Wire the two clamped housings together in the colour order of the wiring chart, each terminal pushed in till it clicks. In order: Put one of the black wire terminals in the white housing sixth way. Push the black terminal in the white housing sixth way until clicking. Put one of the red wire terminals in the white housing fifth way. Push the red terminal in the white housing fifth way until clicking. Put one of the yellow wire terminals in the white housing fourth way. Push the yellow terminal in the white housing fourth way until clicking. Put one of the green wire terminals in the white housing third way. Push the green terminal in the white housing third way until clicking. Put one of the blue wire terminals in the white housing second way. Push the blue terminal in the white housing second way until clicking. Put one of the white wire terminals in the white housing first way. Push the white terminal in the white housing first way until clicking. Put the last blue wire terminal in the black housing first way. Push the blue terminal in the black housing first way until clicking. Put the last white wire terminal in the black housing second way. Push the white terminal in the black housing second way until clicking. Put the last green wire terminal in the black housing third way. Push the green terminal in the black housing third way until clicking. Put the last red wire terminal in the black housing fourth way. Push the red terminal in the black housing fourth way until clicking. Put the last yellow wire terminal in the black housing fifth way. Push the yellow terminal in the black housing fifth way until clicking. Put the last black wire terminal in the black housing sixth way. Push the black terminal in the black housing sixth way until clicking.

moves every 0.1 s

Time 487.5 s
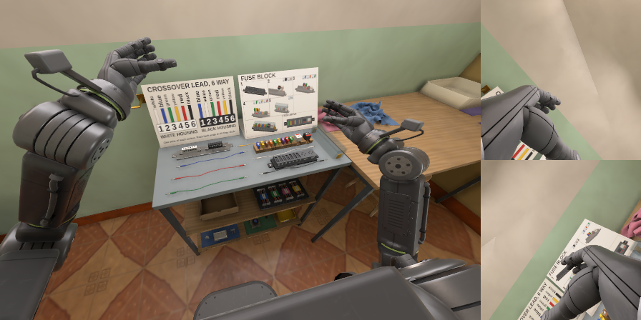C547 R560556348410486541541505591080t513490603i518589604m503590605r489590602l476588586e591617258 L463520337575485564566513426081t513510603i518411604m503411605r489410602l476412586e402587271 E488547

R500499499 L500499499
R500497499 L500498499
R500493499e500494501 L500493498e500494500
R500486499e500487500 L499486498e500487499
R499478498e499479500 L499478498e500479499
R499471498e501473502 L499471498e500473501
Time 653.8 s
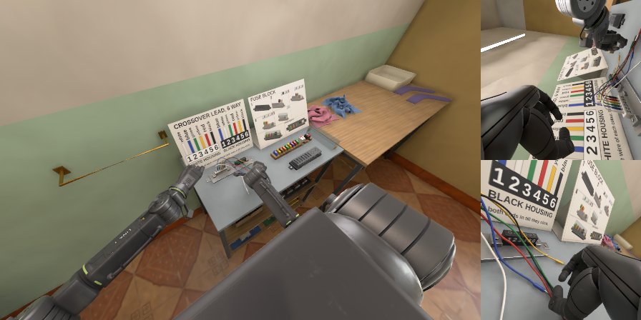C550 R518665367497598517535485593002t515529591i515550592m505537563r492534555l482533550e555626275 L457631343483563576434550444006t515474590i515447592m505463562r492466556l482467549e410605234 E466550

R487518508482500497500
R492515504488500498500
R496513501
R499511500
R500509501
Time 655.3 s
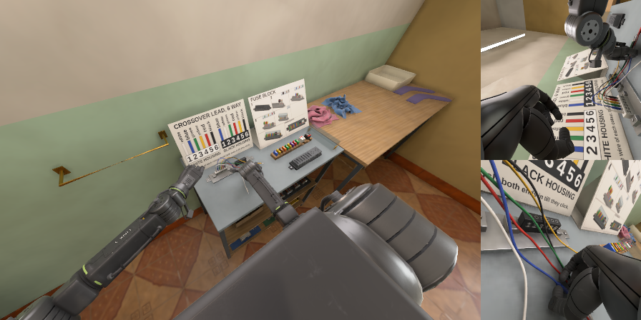C550 R516675371500600501535499594002t515528591i515550591m505537563r492534555l482533550e548625284 L457631343483563576434550444006t515474590i515447592m505463562r492466556l482467549e410605234 E466550

hold
R500501499
Ri499501501
R500502499
hold
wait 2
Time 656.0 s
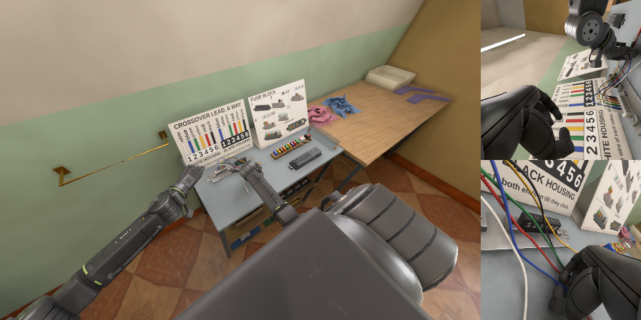C550 R516675371500600501535499594002t515529590i515550591m505537563r492534555l482533550e548625284 L457631343483563576434550444006t515474590i515447592m505463562r492466556l482467549e410605234 E466550

R500501499t500505500i501496501
hold
Ri501495500
Rt500499500i499500500
Rt500502498i500497498m500500499r500500499l500500499
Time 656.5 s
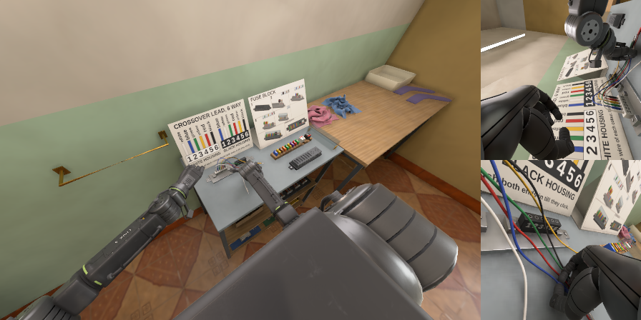C550 R516675371500600501535499594000t515532591i516547591m505537563r492534555l482533550e548625284 L457631343483563576434550444006t515474590i515447592m505463562r492466556l482467549e410605234 E466550

Rt500504498i500496498m500500497r500500497l500500498
R501500499
Rm500500497l501500498
Rm500500497r500500498l501501498
Rr500500498
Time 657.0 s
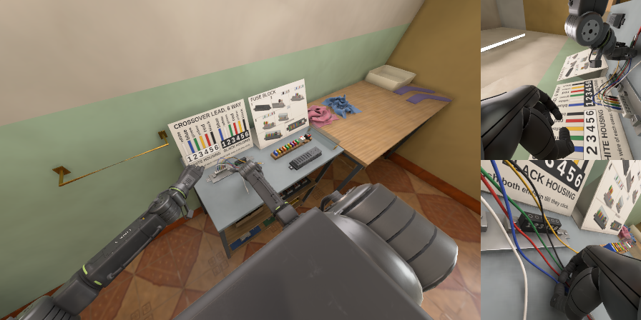C550 R516675371500600501535499594000t514532590i516546591m505537558r492534552l483533547e549625284 L457631343483563576434550444006t515474590i515447592m505463562r492466556l482467549e410605234 E466550

Rm500500497r500500498l500500498
hold
Rm500500497r500501498l500500498
hold
R500500499t501506497i501494497l500501499
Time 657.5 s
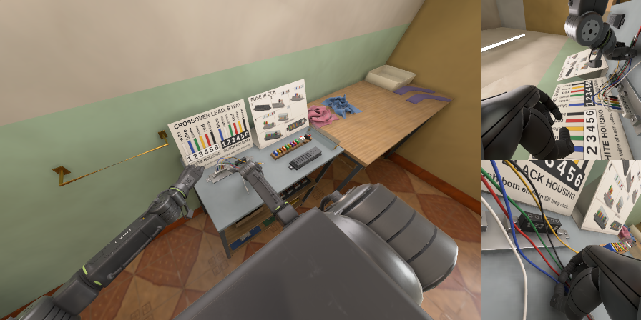C550 R516675371500600501534499594000t514532590i516546591m505537555r492534549l482533545e549625284 L457631343483563576434550444006t515474590i515447592m505463562r492466556l482467549e410605234 E466550

R499500499t502513492i502488492
R498499500t504520486i505481486r500501499
R496498500t504521485i505480485m500501499l500501499
R494497501r500501499
R493495502i505480484r500501498
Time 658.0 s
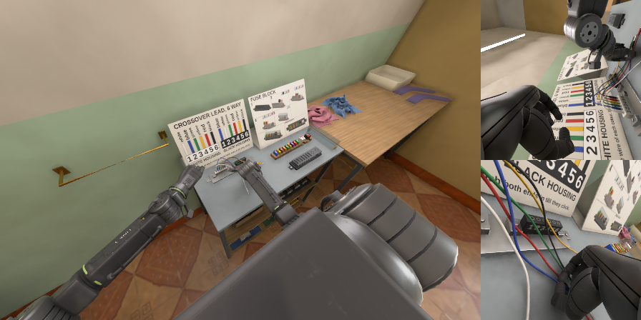C550 R514674371500600500535500594000t514534589i516545591m505538554r492536548l482535544e548625284 L457631343483563576434550444006t515474590i515447592m505463562r492466556l482467549e410605234 E466550

R493493502t504521485m500500499
R495489501l500500499
R497486500
R498483499
R499483499
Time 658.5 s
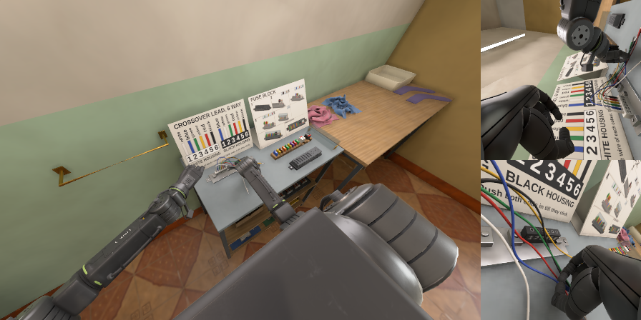C550 R513670372500600500534500594000t514534590i516546592m506538553r492536547l482535543e547625285 L457631343483563576434550444006t515474590i515447592m505463562r492466556l482467549e410605234 E466550

R500487499
hold
hold
hold
hold
R501486502505502508500e507500496
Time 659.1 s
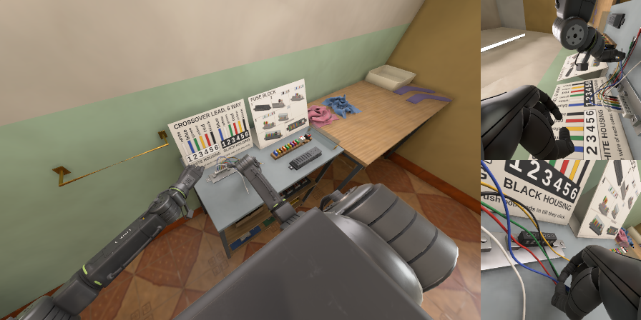C550 R513667372500600500535500594000t514534590i516546592m506538553r492536547l482535543e547625285 L457631343483563576434550444006t515474590i515447592m505463562r492466556l482467549e410605234 E466550

R501472504510505517500e512502489
R503460506515507525500e518502484
R503455506517509529500e524501485
R503457507517508532500e523501484
R503462509516508533500e518501484
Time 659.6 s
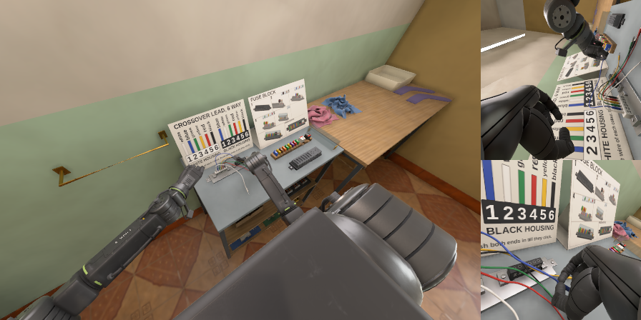C550 R512654375471594519544495590000t514534590i516546592m506538553r492536547l482535543e554625280 L457631343483563576434550444006t515474590i515447592m505463562r492466556l482467549e410605234 E466550

R503470511515506535500
R502476513514505536500
R502482514513504536500
R502487514511503536500
R502491515510503536500
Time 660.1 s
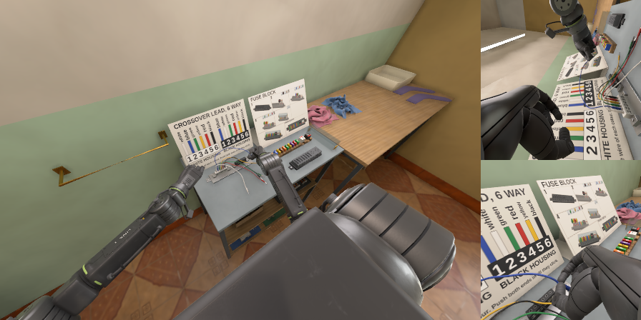C550 R511644381433565536550503587000t513534590i516546592m506538553r492536547l482535543e558626275 L457631343483563576434550444006t515474590i515447592m505463562r492466556l482467549e410605234 E466550

R502495516510502537500
R501499517510502537500
R501502517510503537500
R499506518511506536500
R497511517511510534500
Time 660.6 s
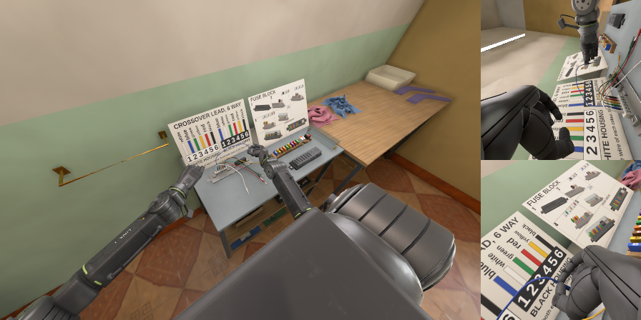C550 R510642388413519545548517586000t513534590i516546592m506538553r492536547l482535543e562624278 L457631343483563576434550444006t515474590i515447592m505463562r492466556l482467549e410605234 E466550

R494519515510517527500
R491526512508522519500
R488528507505524511500
R486526503502522505500
R488521501501518502500
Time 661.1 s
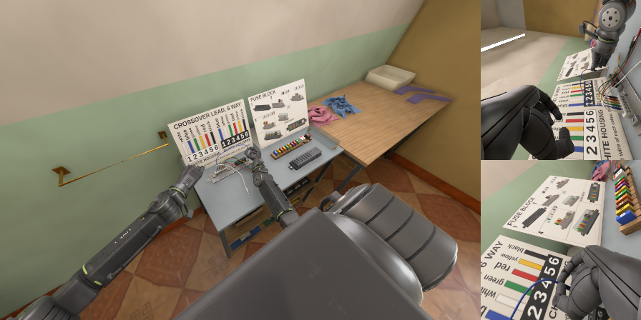C550 R509650394426491567564522574000t513534590i516546592m506538553r492536547l482535543e546626281 L457631343483563576434550444006t515474590i515447592m505463562r492466556l482467549e410605234 E466550

R490516500500513500500
R493510499500508500500
hold
hold
R500499499499501500500
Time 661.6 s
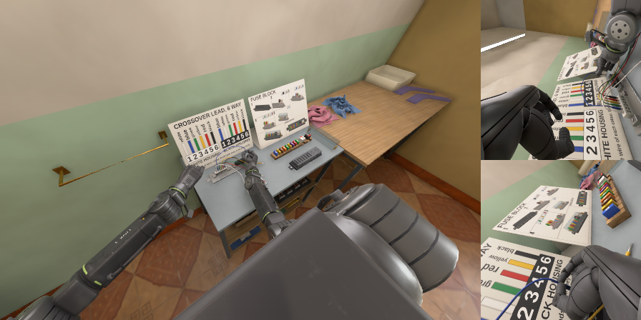C550 R506654394434490575572522566000t513534590i516546592m506538553r492536547l482535543e536626281 L457631343483563576434550444006t515474590i515447592m505463562r492466556l482467549e410605234 E466550

R500499499
hold
hold
R494500497
R489500495
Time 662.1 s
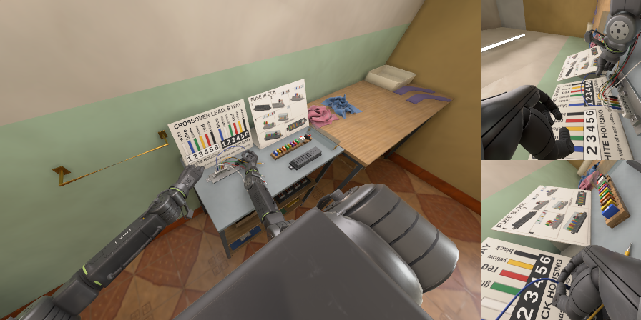C550 R506654394435491575572523565000t513534590i516546592m506538553r492536547l482535543e535626281 L457631343483563576434550444006t515474590i515447592m505463562r492466556l482467549e410605234 E466550

R484501492
R483501490
R482501489e494500497
R483500489e497500496
R484499488
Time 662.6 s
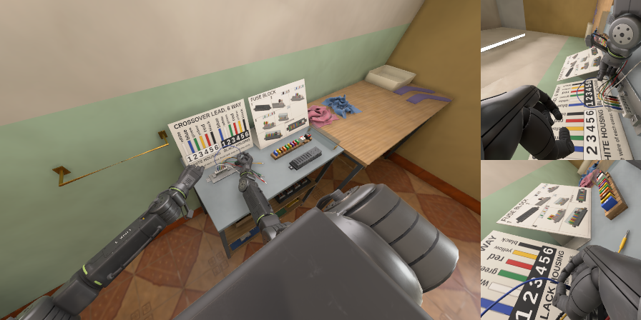C550 R499655391435491575572523565000t513534590i516546592m506538553r492536547l482535543e532626279 L457631343483563576434550444006t515474590i515447592m505463562r492466556l482467549e410605234 E466550

R487499488
R490499489
R493499490e501501495
R496499493
R498499495
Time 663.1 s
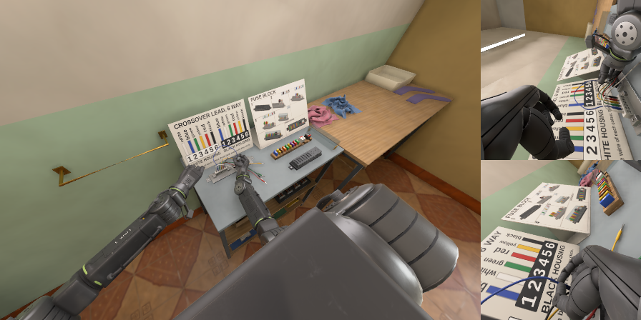C550 R495655387435491575572523565000t513534590i516546592m506538553r492536547l482535543e531626276 L457631343483563576434550444006t515474590i515447592m505463562r492466556l482467549e410605234 E466550

hold
hold
hold
hold
hold
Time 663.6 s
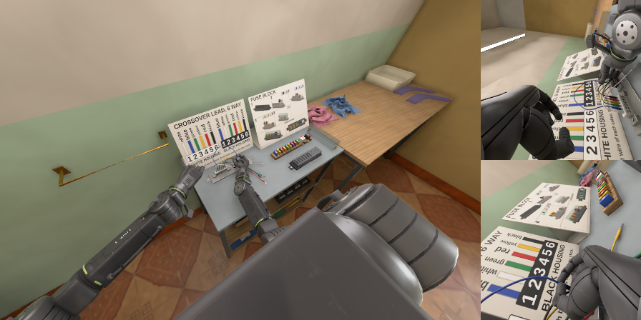C550 R495655387435491575572523565000t513534590i516546592m506538553r492536547l482535543e531626276 L457631343483563576434550444006t515474590i515447592m505463562r492466556l482467549e410605234 E466550

hold
hold
hold
hold
hold
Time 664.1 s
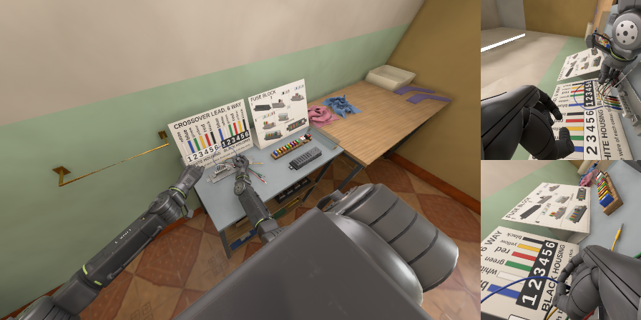C550 R495655387435491575572523565000t513534590i516546592m506538553r492536547l482535543e531626276 L457631343483563576434550444006t515474590i515447592m505463562r492466556l482467549e410605234 E466550

R500500499
R500502499
R500503499
R500504499e506500507
R500503500
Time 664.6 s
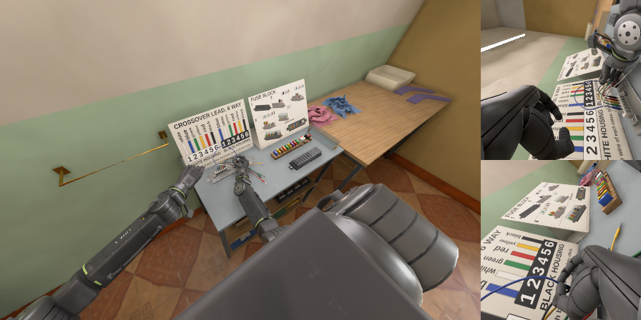C550 R495656387435491575572523565000t513534590i516546592m506538553r492536547l482535543e532626276 L457631343483563576434550444006t515474590i515447592m505463562r492466556l482467549e410605234 E466550

R501504500
R501504499
R501504499
hold
hold
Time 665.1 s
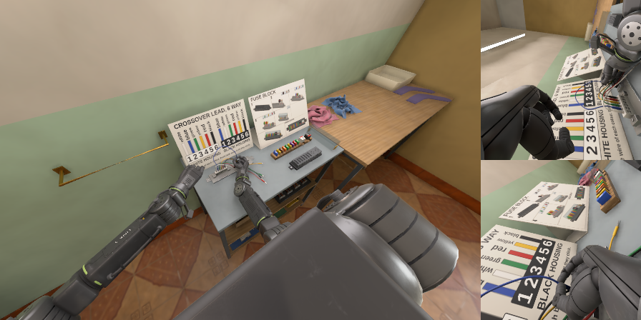C550 R495657387435491575572523565000t513534590i516546592m506538553r492536547l482535543e533626278 L457631343483563576434550444006t515474590i515447592m505463562r492466556l482467549e410605234 E466550

hold
hold
hold
hold
hold
